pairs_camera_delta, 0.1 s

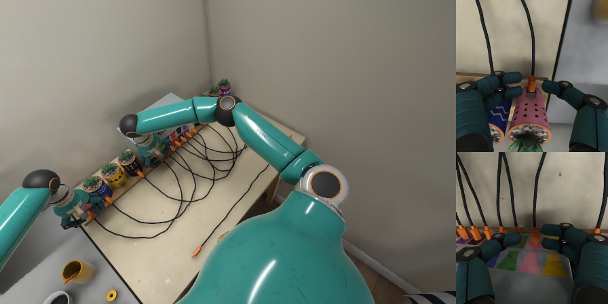R -267 22 869, 11 43 89, -65 71 -27, 27, tips 0 -23 129, 12 21 130, -12 21 130. L -464 215 731, 0 58 81, -62 64 -45, 26, tips 0 22 130, 12 -21 131, -12 -21 130. Base. Camera 786, -2 -59 -81

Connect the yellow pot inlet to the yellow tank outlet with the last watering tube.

R: position x=+19 y=-2 z=-21 rotation rx=+0.3 ry=+4.8 rz=+5.8 grip=-1 thumb thumb_x=+0 thumb_y=+0 thumb_z=+0 index index_x=+0 index_y=+0 index_z=+0 middle middle_x=+0 middle_y=+0 middle_z=+0 | L: position x=+18 y=+0 z=-23 rotation rx=-0.6 ry=-4.3 rz=-6.2 grip=+1 thumb thumb_x=+0 thumb_y=+0 thumb_z=+0 index index_x=+0 index_y=+0 index_z=+0 middle middle_x=+0 middle_y=+0 middle_z=+0 | base forward=+0 left=+0 turn_left=+0.0
